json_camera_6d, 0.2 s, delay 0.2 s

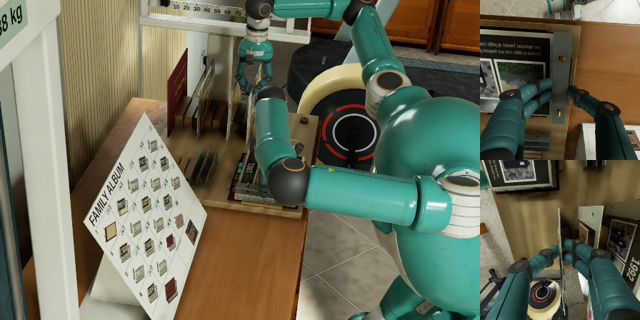R 35 -192 2090, -5 85 53, -98 -13 12, 0, tips 0 -7 145, 12 8 146, -12 8 146. L 60 64 1874, -4 84 55, -16 53 -83, 20, tips 0 19 146, 12 -18 146, -12 -19 146. Base. Camera 1104, 5 -85 -53
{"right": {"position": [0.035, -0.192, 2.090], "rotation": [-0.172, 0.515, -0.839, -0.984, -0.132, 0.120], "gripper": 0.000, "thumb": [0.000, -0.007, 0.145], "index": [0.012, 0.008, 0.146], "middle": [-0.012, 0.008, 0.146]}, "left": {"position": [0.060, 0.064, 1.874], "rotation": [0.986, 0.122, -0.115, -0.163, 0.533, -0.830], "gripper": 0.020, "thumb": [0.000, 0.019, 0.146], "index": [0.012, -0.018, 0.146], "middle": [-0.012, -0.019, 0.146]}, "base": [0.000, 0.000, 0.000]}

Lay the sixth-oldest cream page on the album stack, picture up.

{"right": {"position": [0.036, -0.192, 2.090], "rotation": [-0.172, 0.515, -0.839, -0.984, -0.132, 0.121], "gripper": 0.000, "thumb": [0.000, 0.014, 0.133], "index": [0.012, -0.009, 0.138], "middle": [-0.012, -0.009, 0.138]}, "left": {"position": [0.061, 0.066, 1.876], "rotation": [0.986, 0.122, -0.115, -0.163, 0.533, -0.830], "gripper": 0.005, "thumb": [0.000, 0.018, 0.146], "index": [0.012, -0.017, 0.146], "middle": [-0.012, -0.018, 0.146]}, "base": [0.000, 0.000, 0.000]}
